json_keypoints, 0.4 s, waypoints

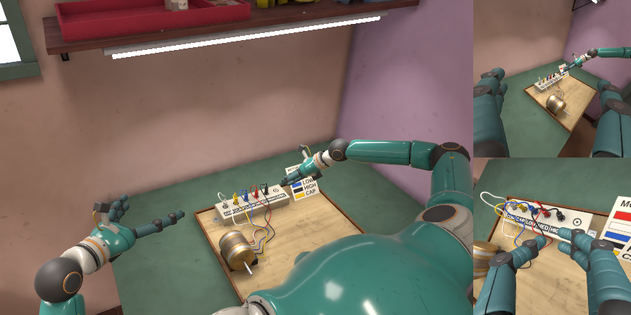R 599 -238 153, 51 46 -73, 39 -88 -28, 16, tips 0 -17 145, 12 16 147, -12 15 146. L 377 277 413, 61 -78 -16, -76 -63 14, 126, tips 0 75 145, 12 -74 147, -12 -74 147. Base. Camera -230 357 951, 74 -36 -57, -44 -90 0
{"right": {"points": [538.3, -292.6, 240.7, 592.2, -222.1, 158.1, 605.9, -253.3, 148.0], "thumb": [0.0, -17.0, 145.2], "index": [11.5, 15.9, 146.9], "middle": [-11.5, 15.4, 146.2]}, "left": {"points": [303.5, 370.4, 431.8, 321.1, 231.3, 422.6, 432.7, 323.4, 402.7], "thumb": [0.0, 75.1, 145.4], "index": [11.5, -74.1, 146.5], "middle": [-11.5, -74.1, 146.5]}, "base": [0.0, 0.0, 0.000]}

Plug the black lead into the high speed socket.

{"right": {"points": [530.2, -295.7, 249.6, 583.6, -225.0, 166.8, 597.3, -256.1, 156.7], "thumb": [0.0, -16.8, 145.2], "index": [11.5, 16.2, 146.9], "middle": [-11.5, 15.4, 146.3]}, "left": {"points": [303.8, 370.2, 431.4, 321.4, 231.1, 422.1, 433.0, 323.3, 402.1]}, "base": [0.1, 0.1, 0.000]}
